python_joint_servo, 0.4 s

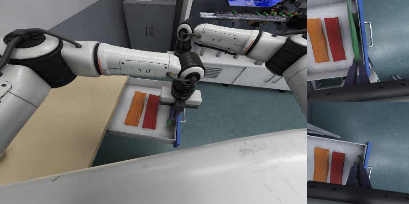R joints 86 36 -90 82 -92 88 -116, 534 -206 891, 0 0 -100, -31 -95 0, 7. L joints 93 -11 -98 87 -86 81 80, 328 -136 890, 0 -1 -100, -31 -95 1, 8. Torso joints 354. Base. Head -10 56. Camera 140 -12 1311, 55 -10 -83, -17 -98 0
right.servo_j([1.508, 0.628, -1.564, 1.426, -1.614, 1.538, -2.026])
right.gripper.move(0.007)
left.servo_j([1.627, -0.195, -1.715, 1.521, -1.505, 1.414, 1.389])
left.gripper.move(0.008)
torso.move(0.354)
base.move(0.000, 0.000, 0.000)
head.move(-0.176, 0.976)

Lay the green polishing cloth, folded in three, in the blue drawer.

right.servo_j([1.477, 0.554, -1.575, 1.367, -1.636, 1.506, -2.008])
left.servo_j([1.605, -0.133, -1.752, 1.572, -1.534, 1.388, 1.372])
left.gripper.move(0.007)
head.move(-0.176, 0.974)
